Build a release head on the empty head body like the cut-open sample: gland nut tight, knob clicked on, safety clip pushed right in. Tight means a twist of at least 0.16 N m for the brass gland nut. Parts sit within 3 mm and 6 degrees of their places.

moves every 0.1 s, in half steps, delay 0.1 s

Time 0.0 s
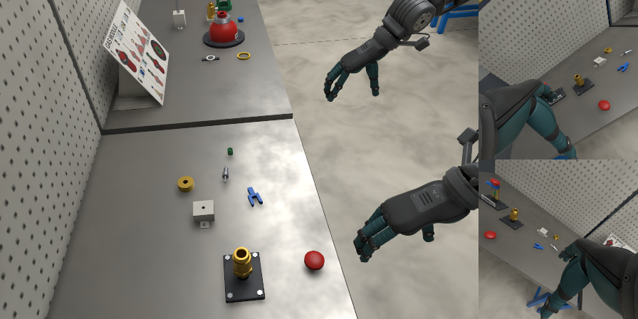C543 R567635447501600500400501492096t515488623i521606624m504606625r487607622e674563475 L559634337500600500600500508096t515512623i521394624m504394625r487393622e608637268

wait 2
Ri501500500r500489501
Ri502500500m501500500r500458494
Ri502500500m502500500r502437467
Rr503451448
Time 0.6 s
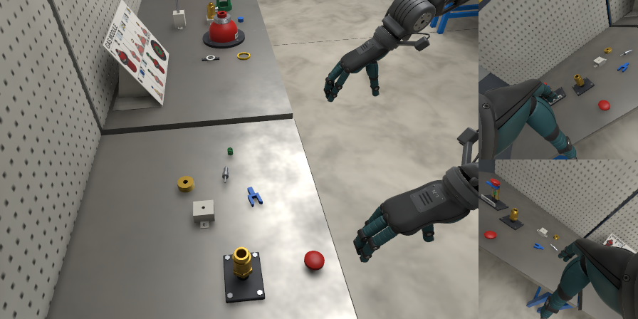C543 R567635447501600500400501492096t515488623i523605624m505606625r488561612e674563475 L559634337500600500600500508096t515512623i521394624m504394625r487393622e608637268

Rr502479458
Rr501497480
Rr500499493
Rr500500495
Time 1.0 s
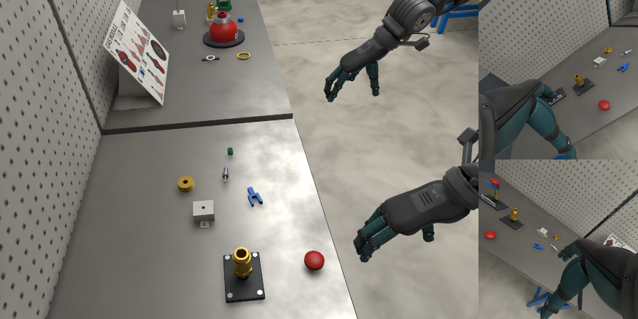C543 R567635447501600500400501492096t515488623i523606624m506606625r490539569e674563475 L559634337500600500600500508096t515512623i521394624m504394625r487393622e608637268

R500496500 L500496500
R500488500e500488500 L500488500e500488500
R500474500e500472500 L500474500e500474500
R500462500e500460500 L500462500e500462500
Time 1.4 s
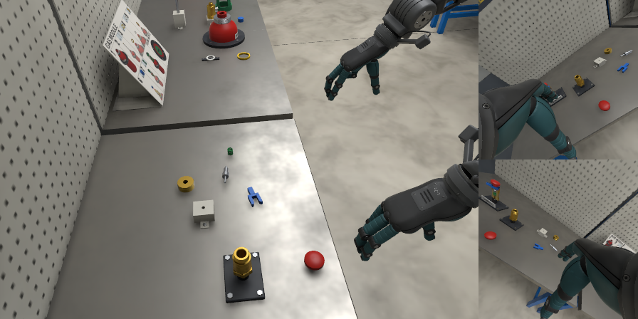C543 R567632447501600500400501492096t515488623i523606624m506606625r490540566e675560475 L559631337500600500600500508096t515512623i521394624m504394625r487393622e608634268

R500454500e500458500 L500454500e498456501
R500448500e502458499 L500448500e497452503
R500452500e502460499 L500452500e499456502
R500458500e500460500 L500458500e500458500
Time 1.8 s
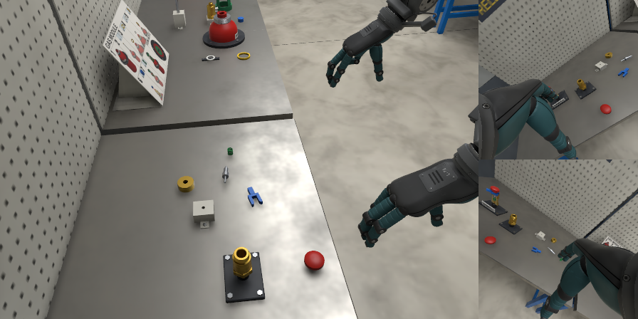C543 R567622447501600500400501492096t515488623i523606624m506606625r490540566e675551475 L559620337500600500600500508096t515512623i521394624m504394625r487393622e608625268

R500460500e498460501 L500460500e500460500
R500462500e498460501 L500462500e500460500
R500462500e500460500 L500462500e500460500
R500460500e500460500 L500460500e500460500
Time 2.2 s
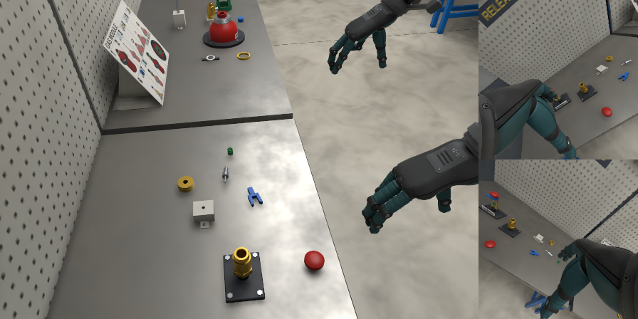C543 R567613447501600500400501492096t515488623i523606624m506606625r490540566e675542475 L559612337500600500600500508096t515512623i521394624m504394625r487393622e608616268

R500460500e500460500 L500460500e500460500
R500462500e500460500 L500462500e500460500
R500462500e500460500 L500462500e500462500
R500460500e500460500 L500460500e500462500
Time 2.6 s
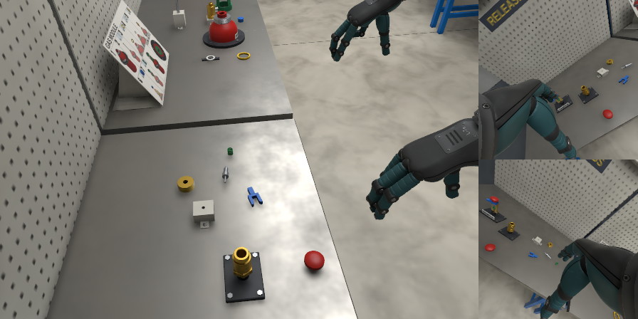C543 R567605447501600500400501492096t515488623i523606624m506606625r490540566e675534475 L559603337500600500600500508096t515512623i521394624m504394625r487393622e608607268

R500462500e500460500 L500462500e500460500
R500462500e500460500 L500462500e500460500
R500464500e500460500 L500462500e500462500
R500468500e498462501 L500470500e504466499
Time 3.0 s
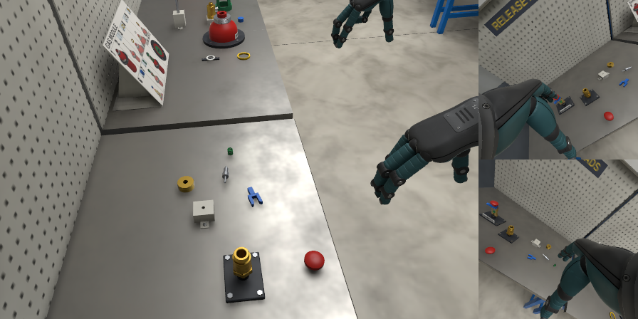C543 R567596447501600500400501492096t515488623i523606624m506606625r490540566e675525475 L559595337500600500600500508096t515512623i521394624m504394625r487393622e608599268

R500482500e496470501 L500482500e503476497
R500494500
hold
hold
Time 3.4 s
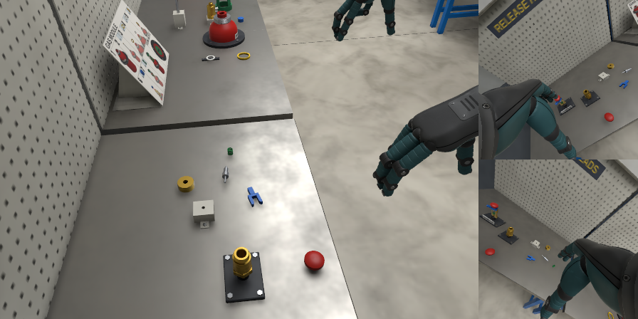C543 R567594447501600500400501492096t515488623i523606624m506606625r490540566e674521475 L559593337500600500600500508096t515512623i521394624m504394625r487393622e608596267

hold
hold
B502500500
B509500500
B521500500
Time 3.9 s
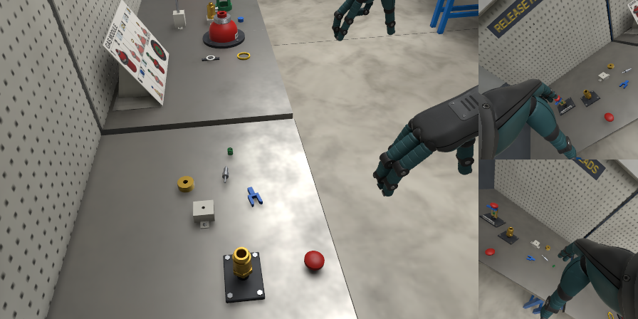C543 R567594447501600500400501492096t515488623i523606624m506606625r490540566e673521475 L559593337500600500600500508096t515512623i521394624m504394625r487393622e607596267

B533500500
B544500500
B553500500
B560500500
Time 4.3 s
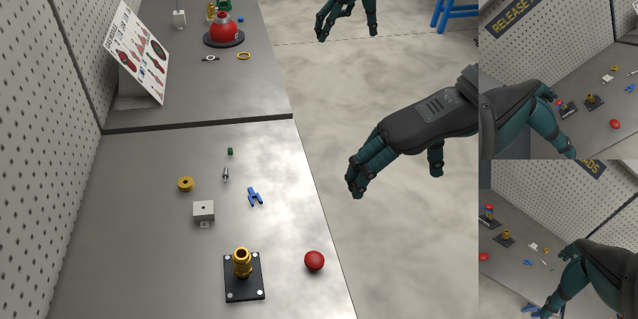C543 R552594446501600500400501492096t515488623i523606624m506606625r490540566e656521473 L543593336500600500600500508096t515512623i521394624m504394625r487393622e589596266

B564500500
B566500500
B565500500
B561500500
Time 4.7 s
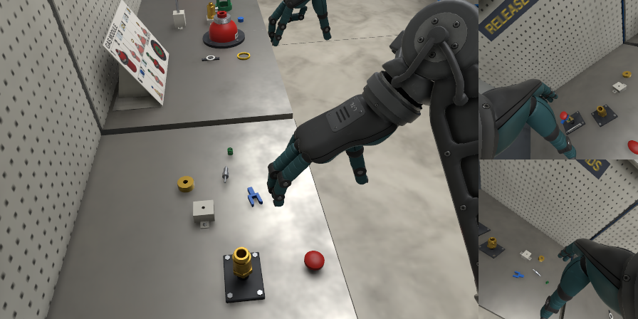C543 R524594443501600500400501492096t515488623i523606624m506606625r490540566e628521471 L515592334500600500600500508096t515512623i521394624m504394625r487393622e561596264

B555499500
B548499500
B539500500
B528501500
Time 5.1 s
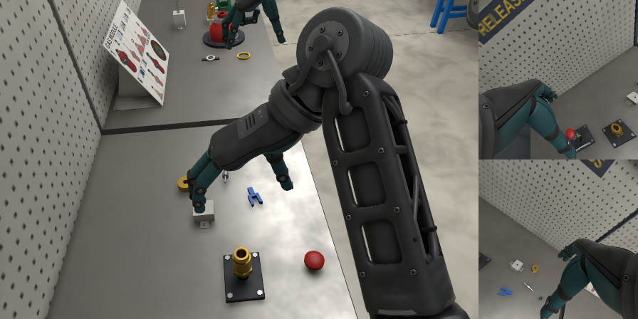C543 R501594442501600500400501492096t515488623i523606624m506606625r490540566e606521470 L492592332500600500600500508096t515512623i521394624m504394625r487393622e540596262

B515500500
hold
hold
hold
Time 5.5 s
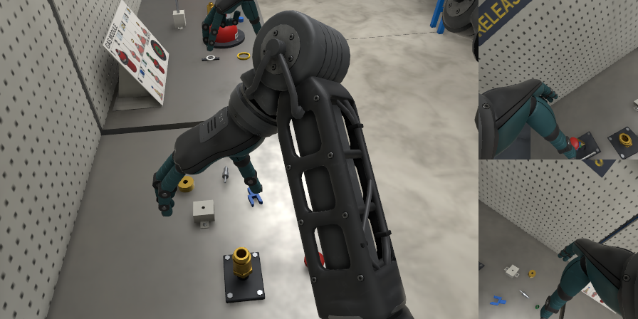C543 R495594442501600500400501492096t515488623i523606624m506606625r490540566e603521469 L487592332500600500600500508096t515512623i521394624m504394625r487393622e536596262

hold
hold
hold
E499501
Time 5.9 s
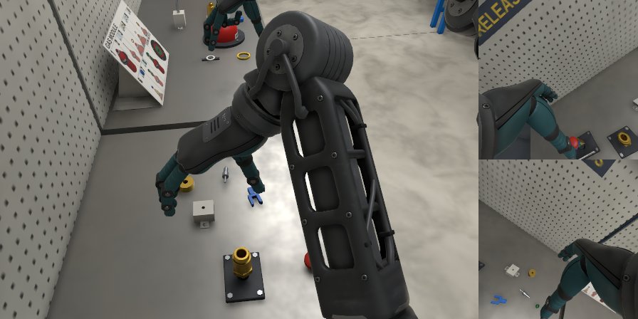C543 R495594441501600500400501492096t515488623i523606624m506606625r490540566e603521469 L487592331500600500600500508096t515512623i521394624m504394625r487393622e536596262

E484512
E458530
E433548
E426553
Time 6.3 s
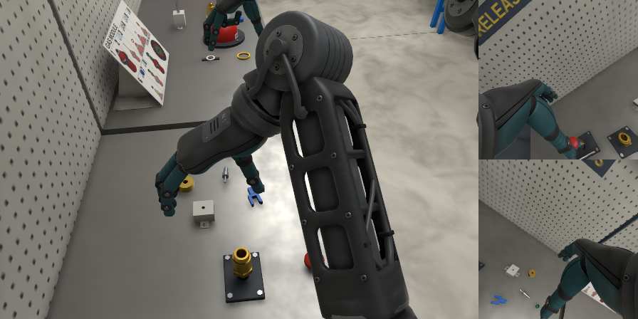C543 R495594441501600500400501492096t515488623i523606624m506606625r490540566e603521469 L487592331500600500600500508096t515512623i521394624m504394625r487393622e536596262

E442541
hold
hold
hold
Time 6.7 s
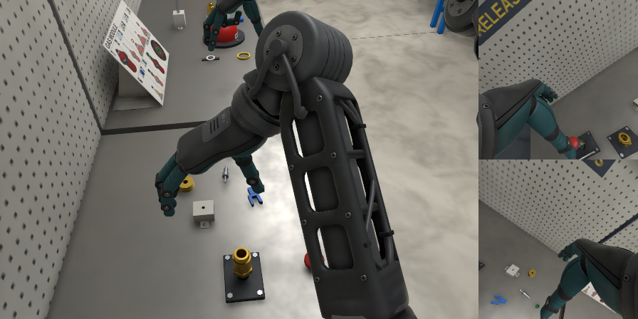C543 R495594441501600500400501492096t515488623i523606624m506606625r490540566e603521469 L487592331500600500600500508096t515512623i521394624m504394625r487393622e536596262

hold
hold
hold
R498514501t500502501i500497501m500498500
R498532504t500512501i500485501m500488500
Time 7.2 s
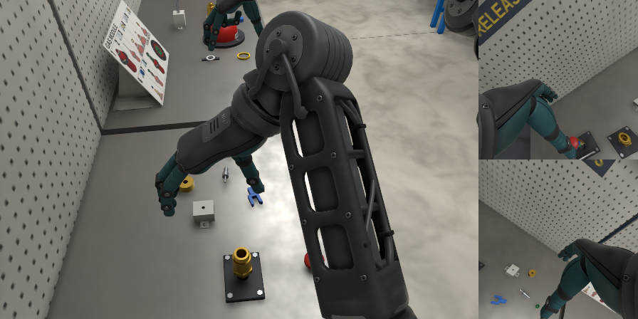C543 R495595441501600500400501492096t515488623i523605624m506606625r490540566e602521469 L487592331500600500600500508096t515512623i521394624m504394625r487393622e536596262

R496554512500504500500t500511501
R491570521500506500500t500513500i501489500m500488500
R486584529500510500500t500512500i501490500m500488500
R484592536500512500500t500513500i500489500m500488500
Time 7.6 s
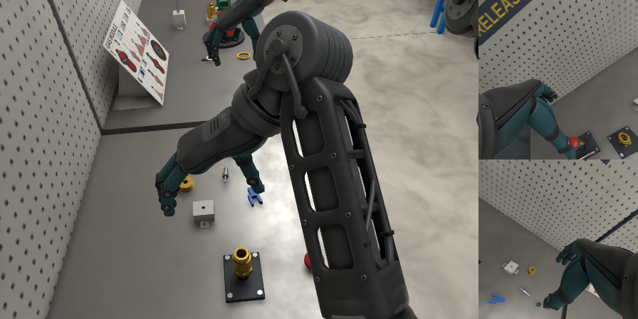C543 R493609446501600500400501496069t515505624i524587626m506590625r490540566e597524471 L487592331500600500600500508096t515512623i521394624m504394625r487393622e536596262

R483594539500514500500t500514500i500489500m500488500
R481592543500516503500t500512500i500488500m501488500
R481592543500516503500t500510500i500490500m501488500
R483592541501516502500t500507500m500495500
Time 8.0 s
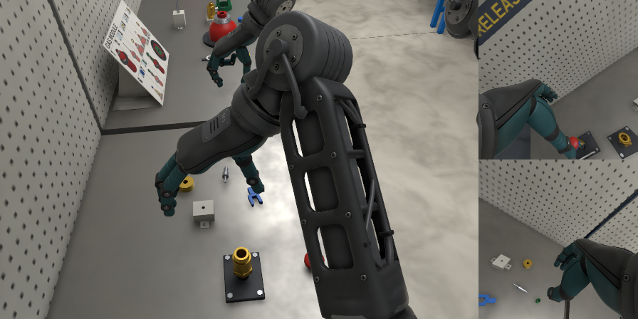C543 R490629454501600499400501507038t515520624i524572626m507574625r490540566e590537476 L487592331500600500600500508096t515512623i521394624m504394625r487393622e536596262

R483592541500514500500t500502500m500496500
R483594541500514500500t500499500i500499500m500499500
R483594539501514502500t500503499i500497499m500496499r500500499
R484596536501514502500t500502500i500499500m500499500r500501500
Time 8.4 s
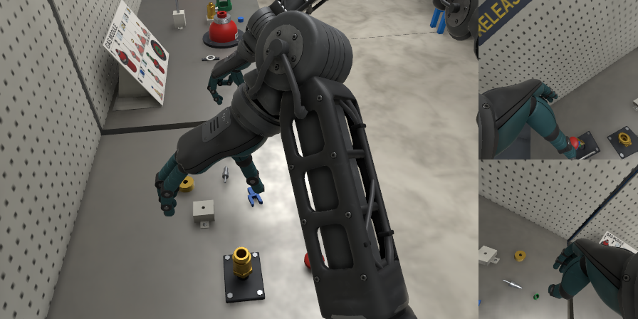C543 R486650463501600499402501518032t515522624i524569625m507570625r490540566e587557480 L487592331500600500600500508096t515512623i521394624m504394625r487393622e536596262

R486596532501512502500t500504499i500498499m500498499
R487598531501510502500t500508498i499496499m500496499r500500497
R490596524501508502500t500500501i500501500m500501500r500499500
R493590517501506502500t500497501m500502501r500500501
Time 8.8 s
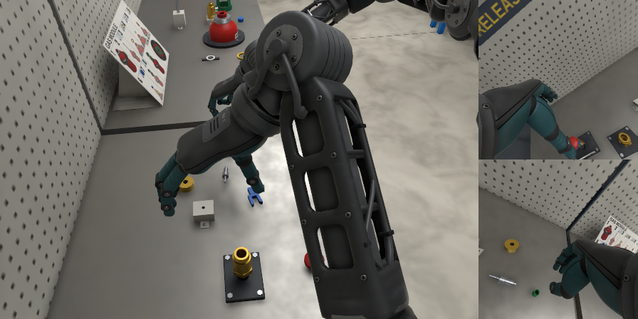C543 R484671469500600499403500525023t515529623i523566625m506567624r490540564e586579478 L487592331500600500600500508096t515512623i521394624m504394625r487393622e536596262

R494570509r500500502
R498550504
R500526503
hold
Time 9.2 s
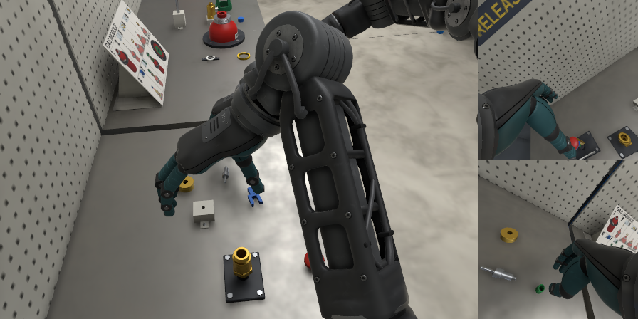C543 R483683470500600500403500526030t515524624i524569625m506570625r490540566e585589476 L487592331500600500600500508096t515512623i521394624m504394625r487393622e536596262

R498500501
hold
R502504499
R505518497
R507538495
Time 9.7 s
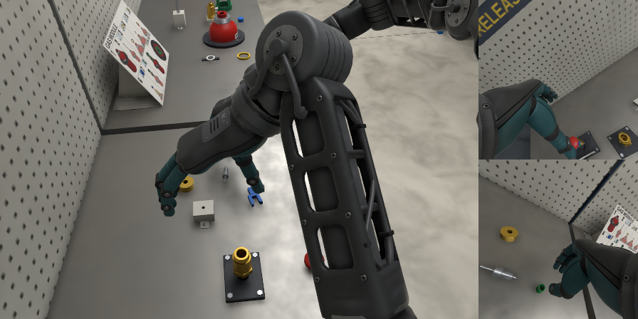C543 R483683470500600500403500526030t515524624i524569625m506570625r490540566e585590475 L487592331500600500600500508096t515512623i521394624m504394625r487393622e536596262

R509550491500500497500
R508550494
R503542498
R502534499
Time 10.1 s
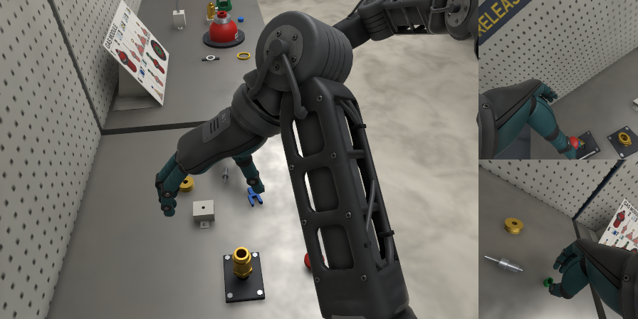C543 R485693469501600500403501526030t515524624i524569625m506570625r490540566e584597472 L487592331500600500600500508096t515512623i521394624m504394625r487393622e536596262

R500524500
R500516500
hold
R500502500
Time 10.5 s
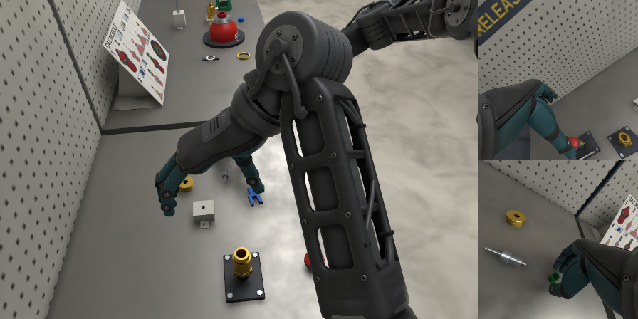C543 R485698469501600500403501526030t515524624i524569625m506570625r490540566e584600470 L487592331500600500600500508096t515512623i521394624m504394625r487393622e536596262

hold
hold
Rt500505500i500496500m500495500
hold
Rt500505500i500496500m500495500
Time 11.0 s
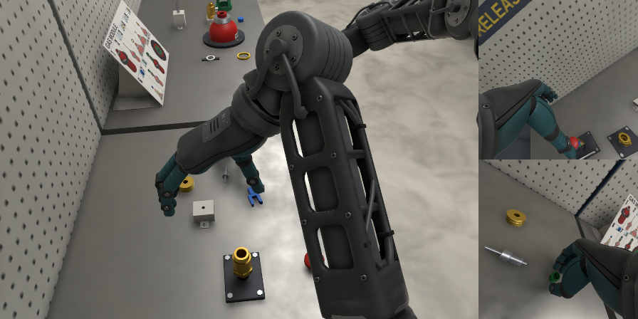C543 R485698469501600500403501526023t515528624i524566625m506566625r490540566e584600470 L487592331500600500600500508096t515512623i521394624m504394625r487393622e536596262

Rt500504500i500496500m500495500
Rt500504500i500496500m500495500
Rt500504500i500496500m500495500
Rt500504500i500496500m500495500
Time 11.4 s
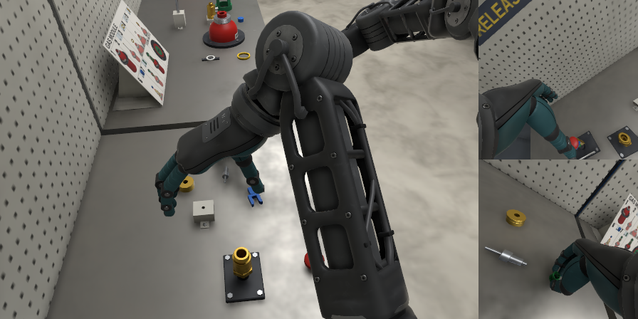C543 R485698469501600500403501526014t515532624i524561625m506560626r490540566e584600470 L487592331500600500600500508096t515512623i521394624m504394625r487393622e536596262

Rt500502500i500495500m500494500
Ri500499500m500499500
Rt500507498i499498499m500498498r500500499
Rt501513496i499496498m499496497r500500497
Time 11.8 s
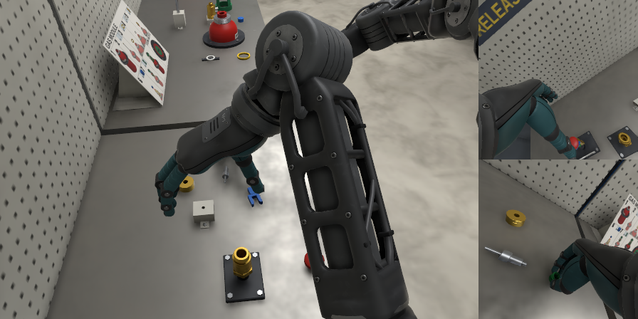C543 R485698469501600500403501526012t515532625i524560626m507558626r490540566e584600470 L487592331500600500600500508096t515512623i521394624m504394625r487393622e536596262

Rt501515495i499494498m499494497
Rr500500497
R500498500i499493498m500493497r500500497
R499486496i498492497
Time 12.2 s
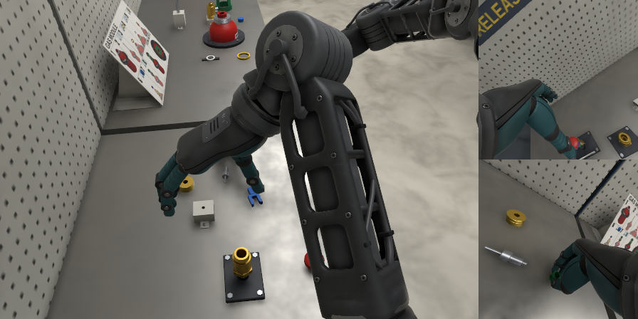C543 R485698469501600500403501526009t515535624i524560625m506558625r490540562e584600471 L487592331500600500600500508096t515512623i521394624m504394625r487393622e536596262

R499470488r500500497
R501454470500498500500
R505446448500494500500i499493498r500501497
R504444426500488500500
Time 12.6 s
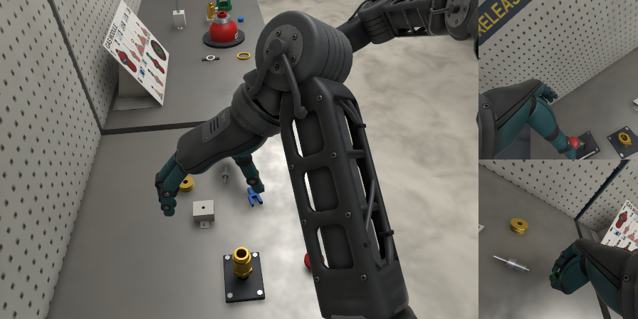C543 R485689462500600500403500524009t515534624i524560625m506557625r490541559e586595473 L487592331500600500600500508096t515512623i521394624m504394625r487393622e536596262

R505448413500486500500
R505452406500486500500r500501498
R507458402499484498500
R506462401497482500500
